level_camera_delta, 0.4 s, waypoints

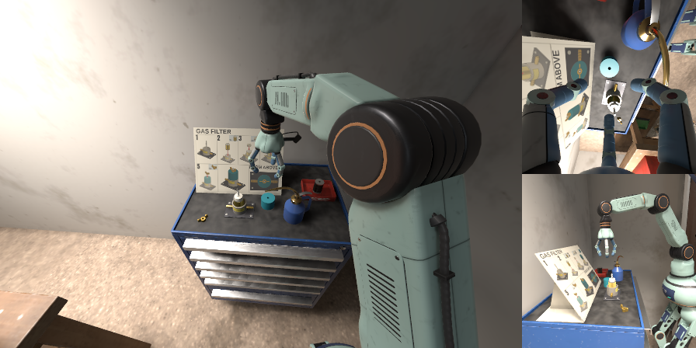R 28 390 489, -1 100 -1, -40 -1 -92, 71, tips 0 -44 146, 38 22 147, -37 22 146. Base. Camera 589, 0 65 76, 100 0 0

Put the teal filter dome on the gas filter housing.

R502665500500501500501t500500500i500500500m500500500 B500500500
